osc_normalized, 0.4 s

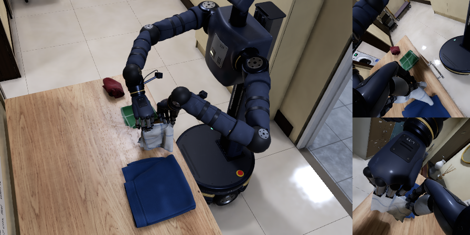R 534 233 994, -5 14 -99, 1 99 14, 0, tips 15 37 125, 22 50 126, 5 52 127, -12 47 121, -28 49 109. L 440 233 995, 6 14 -99, 0 99 14, 0, tips 19 -40 125, 21 -53 126, 5 -47 125, -12 -47 122, -28 -49 109. Base. Camera 838 1079 2046, -30 -60 -74, -92 38 6

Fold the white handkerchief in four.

[-0.001, 0.016, -0.008, 0.028, 0.002, -0.001, 1.00, 0.000, 0.000, 0.000, 0.000, 0.000, 0.000, 0.000, 0.000, 0.000, 0.000, 0.000, 0.000, 0.000, 0.000, 0.000, 0.002, 0.016, -0.007, 0.042, 0.002, 0.000, 1.00, 0.000, 0.000, 0.000, 0.000, 0.000, 0.000, 0.000, 0.000, 0.000, 0.000, 0.000, 0.000, 0.000, 0.000, 0.000, 0.000, 0.000, 0.000]
